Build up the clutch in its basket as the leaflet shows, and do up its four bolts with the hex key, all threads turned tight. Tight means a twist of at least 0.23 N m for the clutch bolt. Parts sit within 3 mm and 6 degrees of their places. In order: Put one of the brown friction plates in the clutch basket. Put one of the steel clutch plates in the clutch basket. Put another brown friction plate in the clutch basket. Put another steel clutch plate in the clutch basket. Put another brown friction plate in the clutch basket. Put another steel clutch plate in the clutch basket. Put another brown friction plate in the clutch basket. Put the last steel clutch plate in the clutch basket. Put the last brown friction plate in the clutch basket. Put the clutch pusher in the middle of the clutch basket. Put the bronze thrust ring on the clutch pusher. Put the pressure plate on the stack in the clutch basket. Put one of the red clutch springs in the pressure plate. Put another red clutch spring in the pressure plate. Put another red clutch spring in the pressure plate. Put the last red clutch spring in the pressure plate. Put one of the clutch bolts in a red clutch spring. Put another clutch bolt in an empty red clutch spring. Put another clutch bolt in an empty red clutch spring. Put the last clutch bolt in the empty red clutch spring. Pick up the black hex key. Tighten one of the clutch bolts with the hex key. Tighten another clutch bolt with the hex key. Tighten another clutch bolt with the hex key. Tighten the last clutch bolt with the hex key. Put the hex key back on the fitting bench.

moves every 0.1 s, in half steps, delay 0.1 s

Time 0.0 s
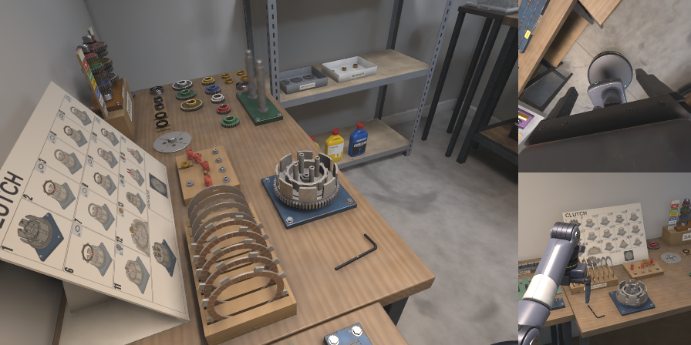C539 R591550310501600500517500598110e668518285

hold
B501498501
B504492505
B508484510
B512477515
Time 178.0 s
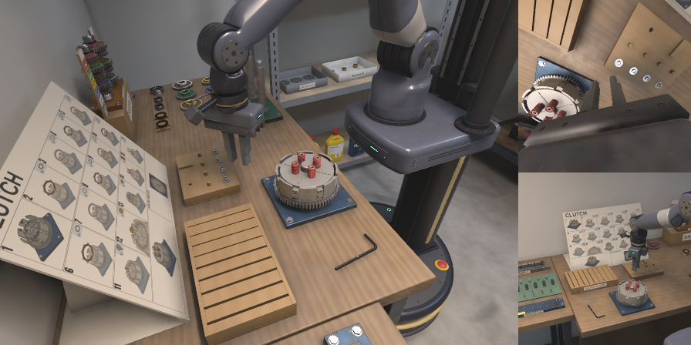C539 R482596379500600500411500545022e541490414

R468528506
R484512505
hold
R503498501
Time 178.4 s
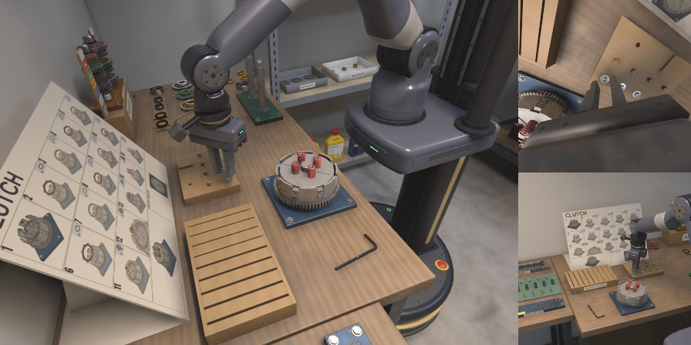C539 R476601380500600500411500545022e537493414

hold
hold
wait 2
R503496501
hold
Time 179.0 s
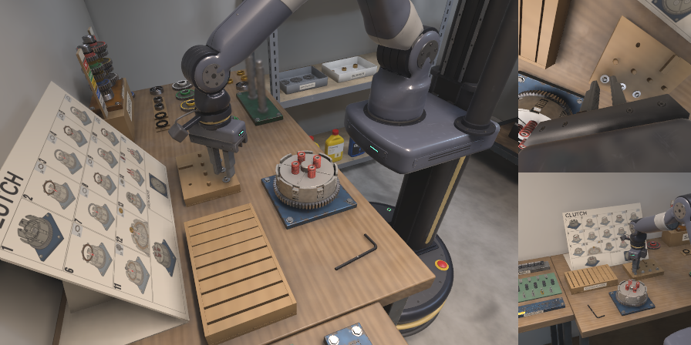C539 R476601380500600500411499545022e538493414

hold
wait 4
R500506504500500500492
R502512506
R500514504
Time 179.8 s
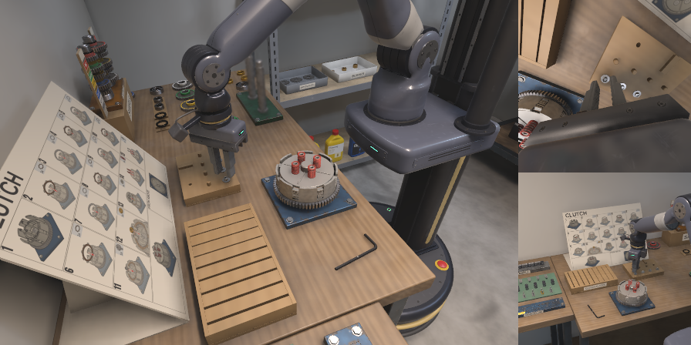C539 R476602380500600501411499545015e537494413

R501514502
R501514502
R502510503
R502504503
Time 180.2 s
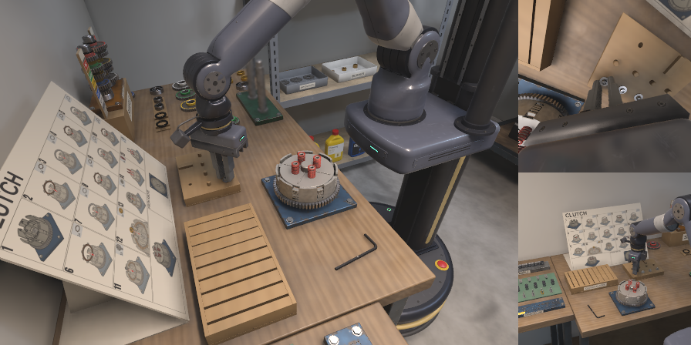C539 R476605380500600501411499545014e536495413

hold
R501500502
R501500502500500500486
hold
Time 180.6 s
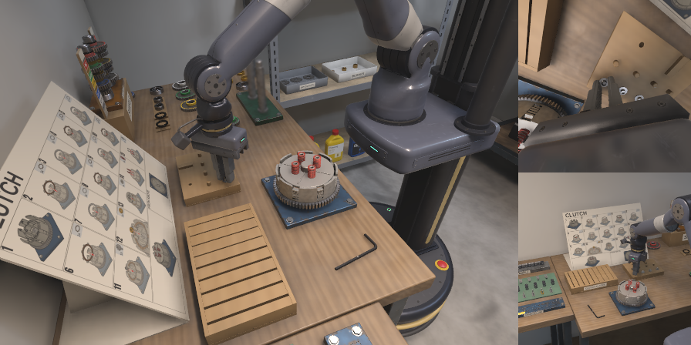C539 R476606381500600501411500545012e536495413

hold
hold
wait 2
R503474501
R506446498
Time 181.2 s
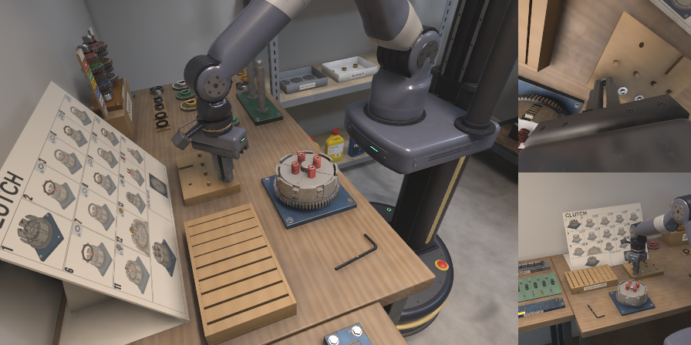C539 R476604381500600501411500545008e537494413

R523422495
R543412489
R563410484
R577420480
